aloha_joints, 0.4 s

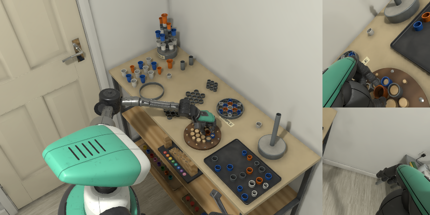R joints 77 68 -43 129 69 -95 52, 454 -229 262, 0 0 -100, 100 0 0, 96, tips 15 -12 123, 21 106 124, 4 106 125, -13 107 122, -28 104 102. L joints 40 79 -42 104 57 -49 36, 535 407 44, 3 -1 -100, -99 -10 -2, 12, tips 15 -27 124, 15 -64 126, 6 -44 65, -10 -42 57, -22 -42 52. Torso joints 221. Base. Camera 154 -680 1395, 11 69 -71, 97 -23 -8
[0.696, 1.377, -0.727, 1.813, 0.997, -0.860, 0.635, 0.13, 0.015, -0.027, 0.124, 0.015, -0.064, 0.126, 0.006, -0.044, 0.065, -0.010, -0.042, 0.057, -0.022, -0.042, 0.052, 1.337, 1.187, -0.743, 2.257, 1.212, -1.652, 0.905, 1.00, 0.015, -0.012, 0.123, 0.021, 0.106, 0.124, 0.004, 0.106, 0.125, -0.013, 0.107, 0.122, -0.028, 0.104, 0.102, 0.221, 0.000, 0.000, 0.000]

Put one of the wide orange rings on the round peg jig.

[0.695, 1.373, -0.728, 1.810, 0.995, -0.859, 0.634, 0.17, 0.015, -0.024, 0.125, 0.015, -0.067, 0.126, 0.006, -0.044, 0.065, -0.010, -0.042, 0.058, -0.021, -0.041, 0.052, 1.337, 1.186, -0.743, 2.257, 1.212, -1.652, 0.905, 1.00, 0.015, -0.012, 0.123, 0.021, 0.106, 0.124, 0.004, 0.106, 0.125, -0.013, 0.107, 0.122, -0.028, 0.104, 0.102, 0.221, 0.000, 0.000, 0.000]
